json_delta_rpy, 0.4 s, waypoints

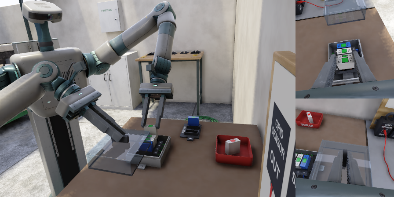R 680 -42 168, 67 38 -64, 50 -87 0, 11. L 595 142 101, 37 -64 -68, -87 -50 0, 44. Base. Camera 1133 -304 442, -73 60 -33, 66 75 -8

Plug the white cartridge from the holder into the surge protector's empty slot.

{"right": {"position": {"x": -0.9, "y": -0.2, "z": 0.2}, "rotation": {"roll": 0.1, "pitch": -0.1, "yaw": 0.0}, "grip": 0.00}, "left": {"position": {"x": 0.1, "y": 0.0, "z": -2.3}, "rotation": {"roll": 0.2, "pitch": 0.4, "yaw": 0.3}, "grip": 0.26}, "base": {"forward": 0.1, "left": -0.1, "turn_left": 0.0}}
